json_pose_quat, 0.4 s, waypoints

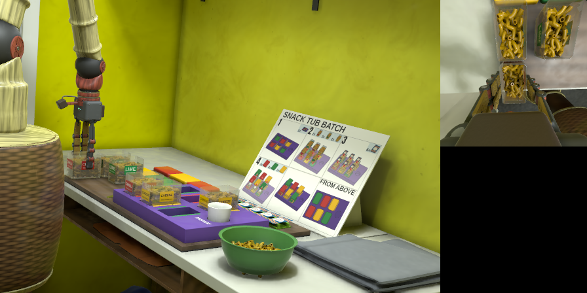R 420 342 848, 1 1 -100, 1 -100 -1, 52. Base. Camera -464 -1613 1314, 56 81 -18, 83 -56 9
{"arm": {"position": [0.420, 0.342, 0.848], "rotation": [0.004, -1.000, -0.006, -0.004], "gripper": 0.052}, "base": [0.000, 0.000, 0.000]}

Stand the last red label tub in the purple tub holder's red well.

{"arm": {"position": [0.423, 0.331, 0.952], "rotation": [0.003, -1.000, -0.006, -0.003], "gripper": 0.041}}
